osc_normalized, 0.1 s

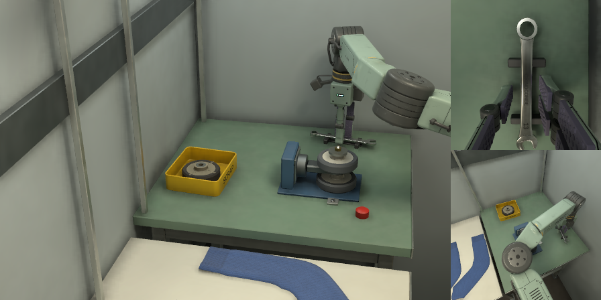R 669 -339 27, 0 0 -100, -25 -97 0, 32. Camera 726 1209 766, 14 -88 -45, -99 -14 -3

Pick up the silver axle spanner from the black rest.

[0.000, 0.000, 0.000, 0.000, 0.000, 0.000, 1.00]
